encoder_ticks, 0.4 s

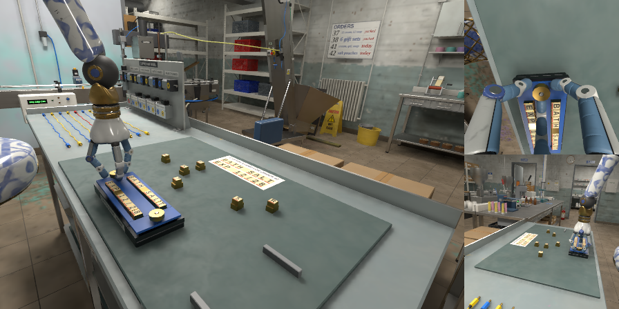R joints -3 27 -18 133 21 22 -2, 382 -79 57, 1 -1 -100, 85 -53 1, 35, tips 0 -27 147, 21 13 146, -21 12 146. Torso joints 589. Base. Camera 223 -724 346, 62 70 -35, 76 -64 4
2018,2352,1841,3563,2289,2301,2029,35,0,-27,147,21,13,146,-21,12,146,589,0,0,2048

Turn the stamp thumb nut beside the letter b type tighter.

2024,2354,1847,3558,2273,2308,2003,18,0,-17,143,11,7,142,-12,6,142,588,0,0,2048
